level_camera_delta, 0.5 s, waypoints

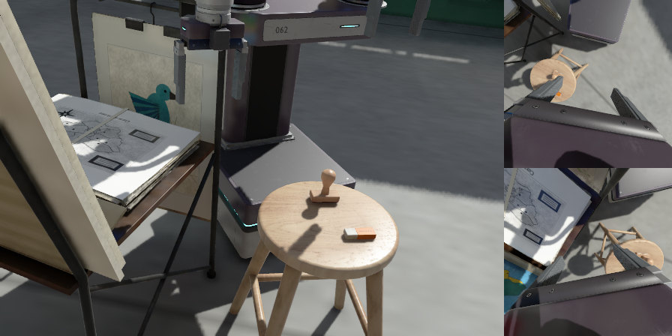R -55 373 857, -1 100 -6, 89 4 46, 110. L 319 247 977, -1 100 -1, 91 1 42, 110. Camera 1035, 4 53 85, 100 -8 0

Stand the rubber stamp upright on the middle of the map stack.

R612536493490493496470 L521501511500499498500
